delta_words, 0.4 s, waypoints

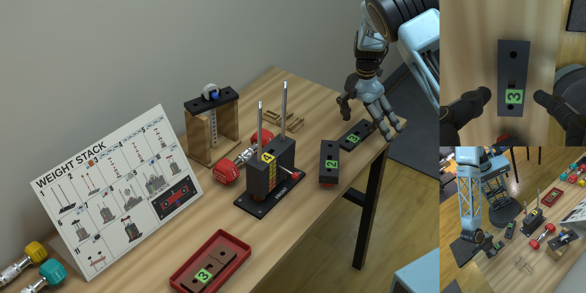R 397 1116 1382, 1 100 -1, 72 -1 -70, 64, tips 0 -45 176, 30 124 158, 0 42 178, -30 125 157. Camera 1186, -3 66 75, 100 4 0

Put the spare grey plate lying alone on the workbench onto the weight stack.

R right 1 down 28 away 1 tipaway 0 open 1t500499500i500502499m500500501r500500500
